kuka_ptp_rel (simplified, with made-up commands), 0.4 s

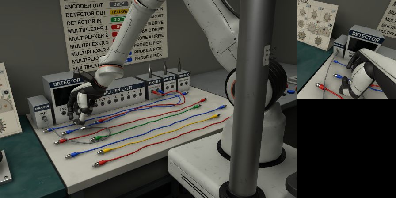R joints -23 31 110 -61 -10 94, 648 330 37, -4 41 -91, 100 9 0, 20, tips 24 38 155, 24 96 156, 9 62 105, -14 57 93, -31 56 84. Torso joints 542. Base. Camera -376 525 482, 83 -44 -34, -48 -88 -4

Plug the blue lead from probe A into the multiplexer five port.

PTP_REL {A1 -1.77, A2 1.48, A3 -0.34, A4 11.51, A5 0.38, A6 -10.42}
GRIP(13.1)
SET_thumb({thumb_x -0.1, thumb_y 4.9, thumb_z 0.0})
SET_index({index_x 0.0, index_y -4.8, index_z 0.1})
